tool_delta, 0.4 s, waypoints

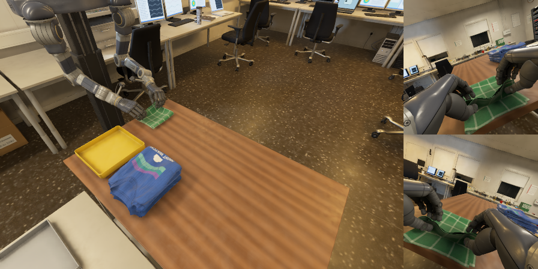R -326 681 900, 58 81 3, 69 -47 -55, 11, tips 15 34 124, 21 61 125, 4 60 125, -13 60 121, -27 62 109. L -269 679 984, 9 81 -58, -69 47 55, 14, tips 15 -33 125, 21 -61 125, 4 -61 125, -13 -61 122, -28 -63 109. Base. Camera 1514, 1 68 73, 100 -1 0

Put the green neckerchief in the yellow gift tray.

R501506500500500500517t500490500i500508500m500509500r500510500l500510500 L500494500500500500514t500509500i500492500m500492500r500491500l500491500 B500500500
